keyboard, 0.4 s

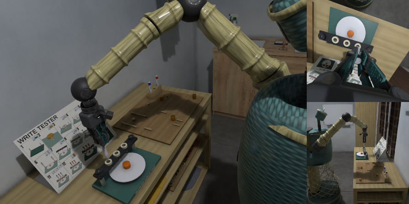R -287 554 654, 0 100 0, -52 0 -85, 12. Base. Camera 794, -7 53 85, 99 13 0

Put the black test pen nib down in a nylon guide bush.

> a2 f8 w2 l1 x12
